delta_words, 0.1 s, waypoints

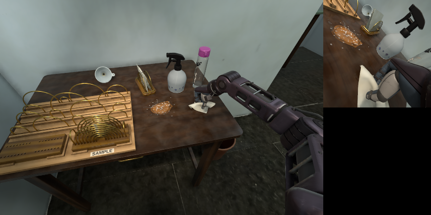R 170 489 507, 0 100 0, -52 0 85, 21, tips 12 8 104, 17 42 105, 4 41 105, -11 38 103, -23 40 92. Base. Head -12 46. Camera 1246, 0 72 70, 100 0 0

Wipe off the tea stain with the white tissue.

R right 1 down 3 tipaway 0 close 2t501500500i500497499m500497500r500499500l500500500 B500500500 E500500
